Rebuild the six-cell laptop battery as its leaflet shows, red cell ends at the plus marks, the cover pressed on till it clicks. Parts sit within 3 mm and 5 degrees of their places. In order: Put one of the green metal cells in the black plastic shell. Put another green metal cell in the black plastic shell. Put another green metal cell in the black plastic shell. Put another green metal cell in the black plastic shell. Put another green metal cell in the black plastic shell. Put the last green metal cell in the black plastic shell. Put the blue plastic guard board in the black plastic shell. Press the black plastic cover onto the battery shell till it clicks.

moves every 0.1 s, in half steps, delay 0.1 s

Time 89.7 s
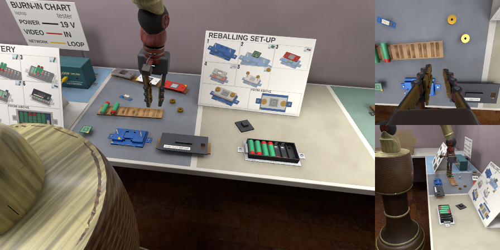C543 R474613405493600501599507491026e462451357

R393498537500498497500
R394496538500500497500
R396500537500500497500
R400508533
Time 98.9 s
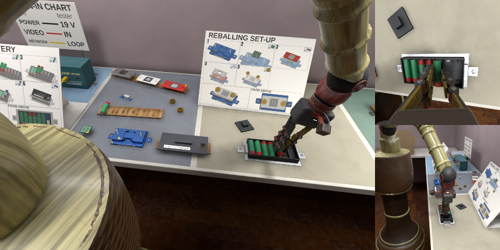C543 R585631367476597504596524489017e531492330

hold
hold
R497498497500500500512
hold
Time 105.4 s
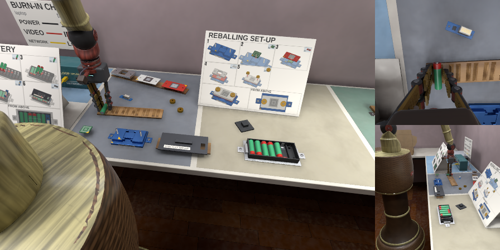C543 R422634421500600499600500492026e427470375

hold
R500498500500500500474
hold
hold
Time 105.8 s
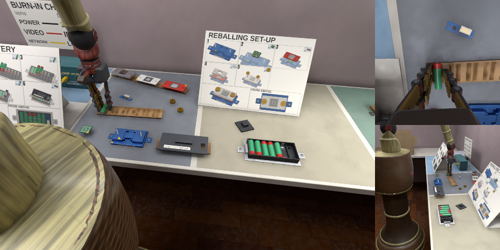C543 R422634421500600500600500492026e427470375

hold
hold
hold
hold
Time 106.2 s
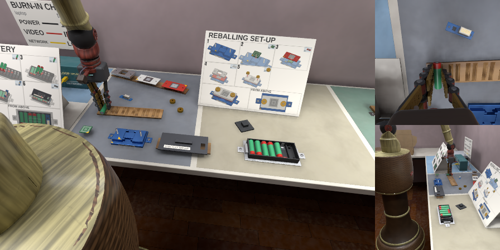C543 R422633421500600500600500492017e427469374

hold
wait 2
R502480496
R506452495501502502500
R525416490501516502500
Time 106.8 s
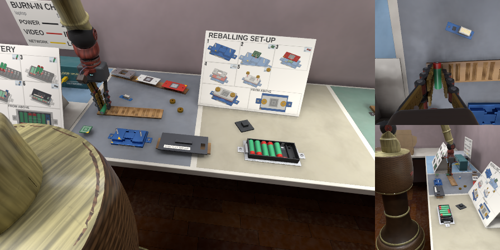C543 R422633421500600500600500492017e427469374

R552400478500532503500
R585418468500548503500
R612452462498558504500
R626482458497562505500
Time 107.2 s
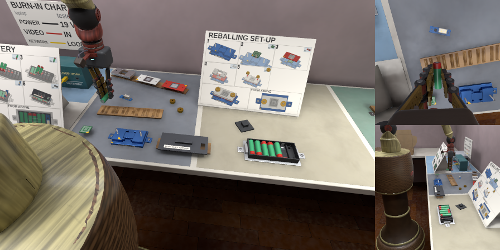C543 R432615418498600501596502472017e434454365

R629494458497564505500
R628500457497564503500
R626498455497564503500
R626496455495562504500
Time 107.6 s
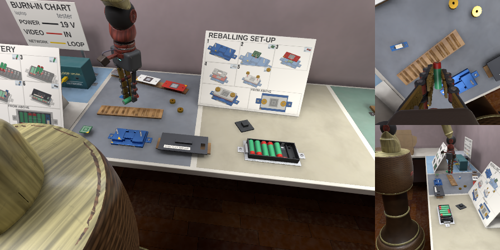C543 R455613411494600501578505437017e452451361

R629496456495562504500
R631498457495564504500
R631498457494564502500
R628498457493562504500
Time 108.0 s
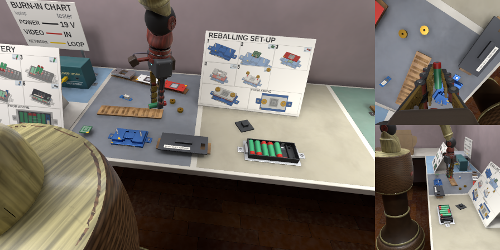C543 R484613401491600502537505407017e469451355

R628500457493562504500
R628498457493564504500
R629498456491564505500
R629496458493562504500
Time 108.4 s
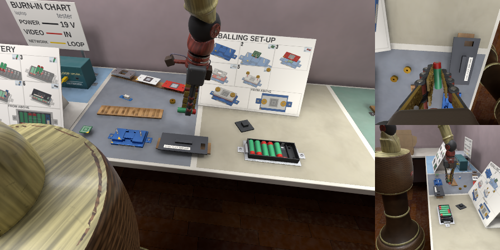C543 R511614393487599502492501400017e486454349

R628498457491562505500
R626498458490562503500
R626498458490562503500
R626498458490562503500
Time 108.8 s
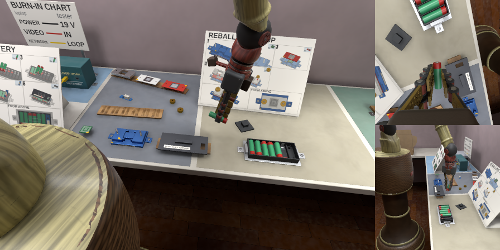C543 R537614384484599502450494414017e502459342

R626498458488562505500
R625498459488562505500
R623498461488562505500
R620506460487562503500
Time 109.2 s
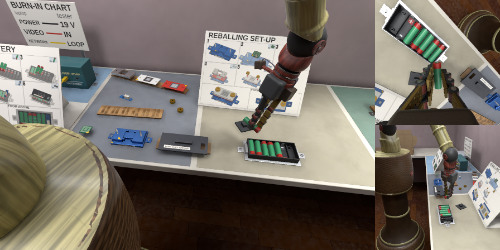C543 R564614375480598502418485445017e517468335

R613516461487562503500
R585534471487560503500
R554548481488558505500
R524548491490546503500
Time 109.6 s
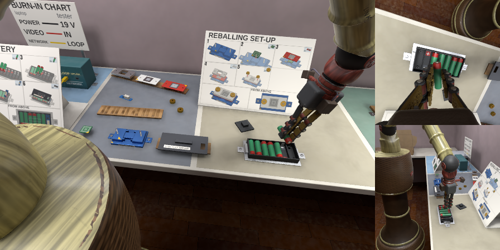C543 R588618368477597503403477487017e529483330

R507534496493530501500
R500514500496514498500
hold
hold
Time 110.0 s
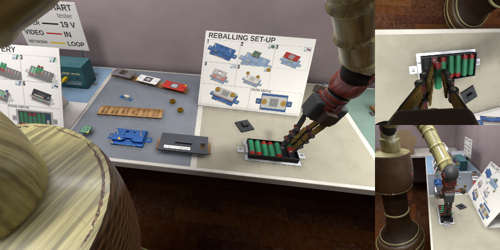C543 R591626366476597503404475512017e533492330

hold
hold
R494496499
R493496501
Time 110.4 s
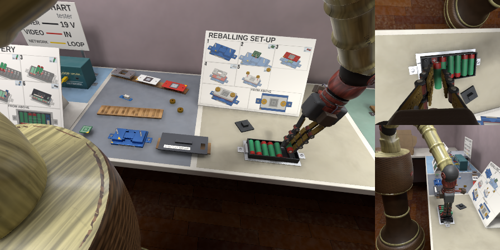C543 R591626366476597503404476512017e533492330

hold
R496496498
hold
hold
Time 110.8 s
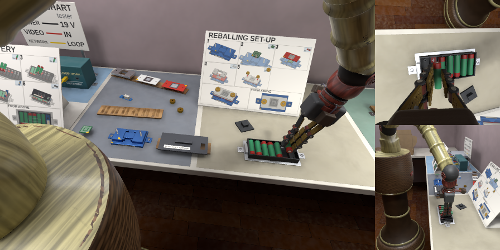C543 R591626367476597503404476512017e532492330

R496504495504500499500
R495512491509500498500
R495518491507500499500
R499518496
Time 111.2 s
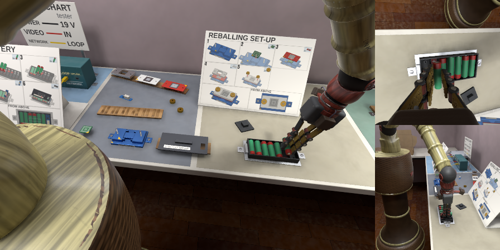C543 R591628365476597506404476511017e533492329

R498516501
R498510501
R496504501
hold
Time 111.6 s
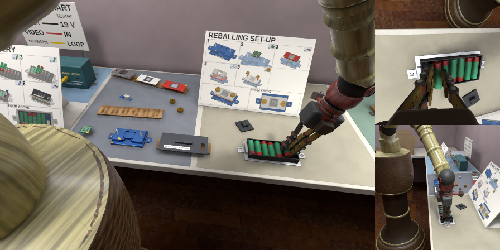C543 R591631365476597507404475511017e534495328

hold
R496504501500500500513
hold
hold
hold
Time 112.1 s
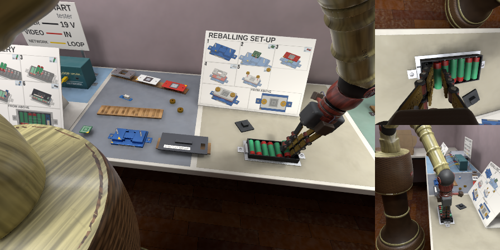C543 R591631365476597508404475510017e534495328

hold
hold
hold
hold
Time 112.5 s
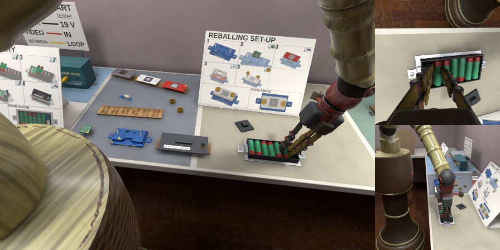C543 R591631366476597507404476511029e534495328

R494476499500500500496
R488448502
R467414514500494497500
R436404527502486496500
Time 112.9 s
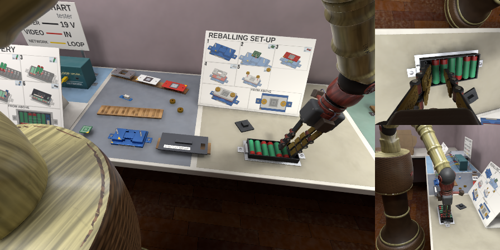C543 R590627366476597507404476511030e533491328

R405428545503480495500
R385464556503476495500
R376490561503474495500
R378494562503474495500
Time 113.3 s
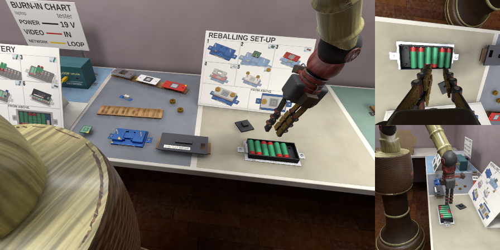C543 R573614374480598506402480498026e521472333

R376496561503476497500
R375494559505476496500
R375494559503474495500
R373496560503474495500
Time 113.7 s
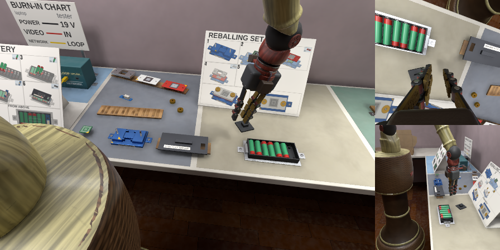C543 R551614386483598505403484482026e507464342

R375498562503474495500
R378496562505474496500
R376496561502474496500
R376496561502476496500
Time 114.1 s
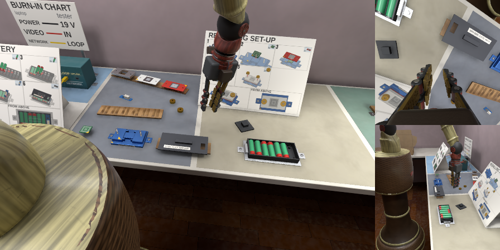C543 R526614399487599504407489464026e492459351

R376496561502476496500
R379496561505474496500
R378496559502474496500
R378496559502474496500
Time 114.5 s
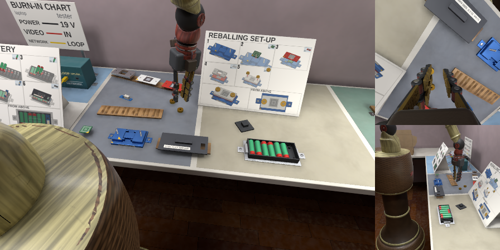C543 R497613414490600502417493445026e476457360

R376496561502474496500
R379498561502474496500
R379498561502476496500
R381498560502476496500
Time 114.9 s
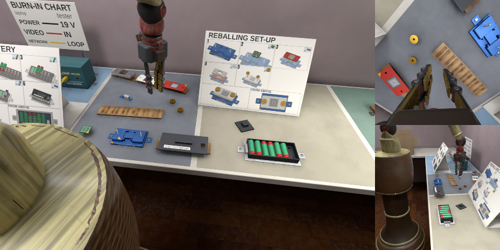C543 R471613427494600501428497430026e459458367

R383504560500474497500
R391518553500474497500
R417538540500474497500
R448552525500476497500
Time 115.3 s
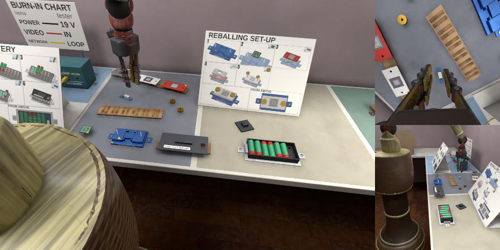C543 R447616440498600500442499419026e443463374

R478550511502480499500
R494536502503488500500
R502516499503494500500
hold
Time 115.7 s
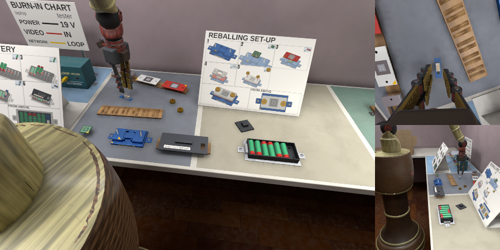C543 R439626444500600500454500411026e437472379

R500496497
hold
hold
hold
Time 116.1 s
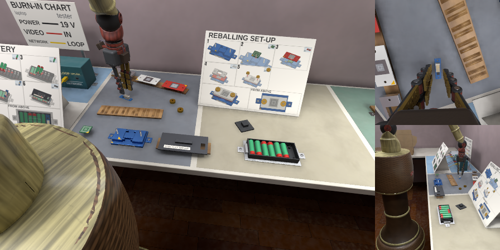C543 R439627443500600500455500411026e437472380

R503496497
R506496498
hold
hold
hold
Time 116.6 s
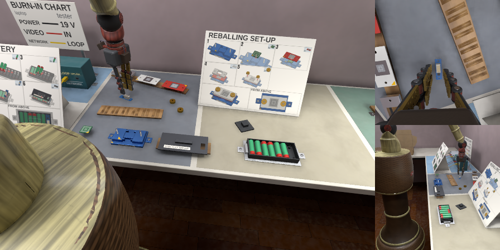C543 R440627444500600500455500411026e438472380

R501512494
R501526492
R501534492
R500528497500500500500
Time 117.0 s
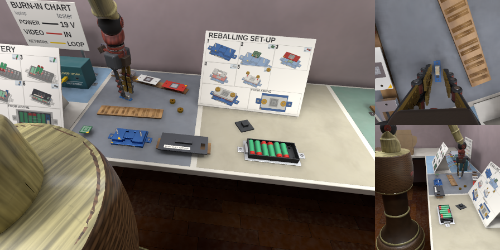C543 R439631443500600500455500411026e438475381

R500516497
hold
hold
hold
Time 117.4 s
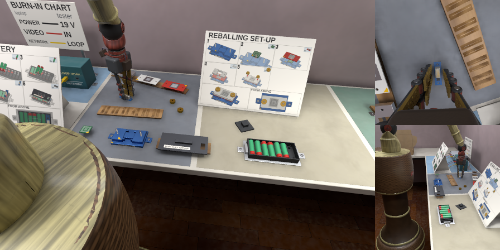C543 R439634443500600500455500411026e438478382

hold
hold
R502498499500500500474
hold
R500496497
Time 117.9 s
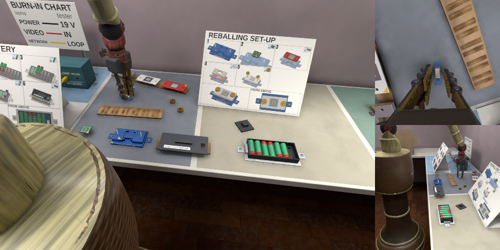C543 R439634443500600500455500411026e438478382

hold
hold
hold
hold
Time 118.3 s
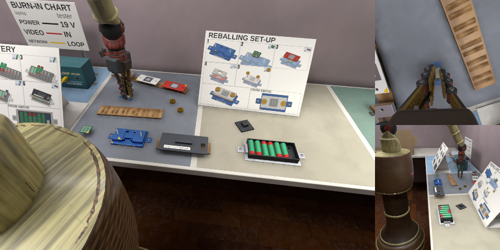C543 R439634443500600500455500411012e438478382

hold
hold
hold
R502472496
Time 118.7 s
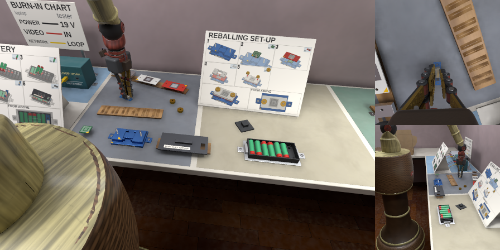C543 R439634443500600500455500411011e438478382

R506442495
R527408486501506502500
R554398468500514500500
R590420455500520500500
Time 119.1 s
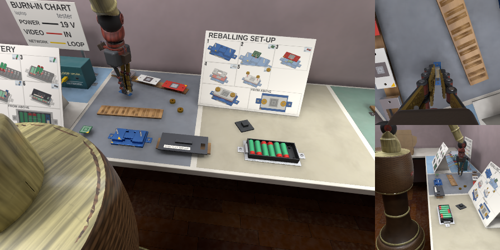C543 R441624442500600500454500411011e439470378

R615458441497524500500
R627488434497526500500
R630496434497528500500
R627498434499526498500
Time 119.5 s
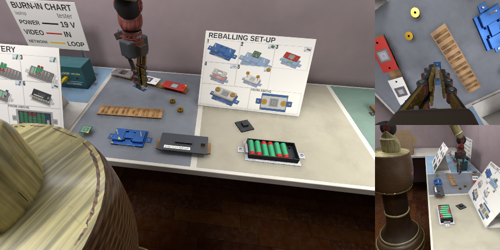C543 R463613431499600501440500420011e451459370

R629498433499526498500
R627498431499526498500
R629498433499526498500
R629498433500526497500
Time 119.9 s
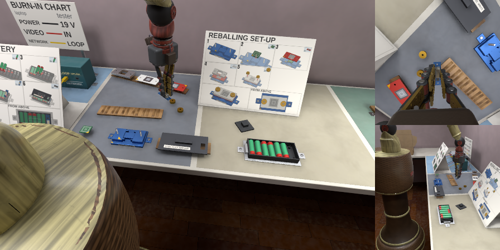C543 R489613418499600500426499433011e467457363

R629498433500528497500
R630498434499528498500
R630498434499526498500
R630498434499526498500
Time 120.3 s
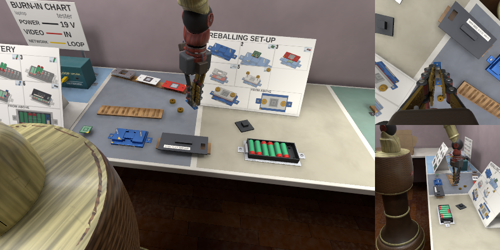C543 R515613405499600500414500448011e483457355

R627498434499526498500
R627498434499526498500
R627498434500526497500
R627498434500526497500
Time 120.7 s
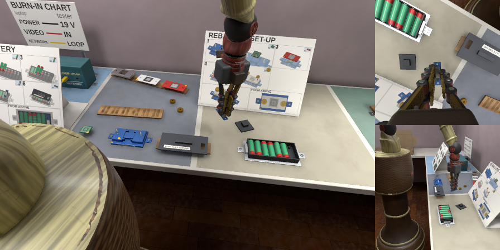C543 R541614391499600500406499465011e497459346

R627498434499526498500
R627498434499526498500
R626498435499526498500
R622504438499526498500
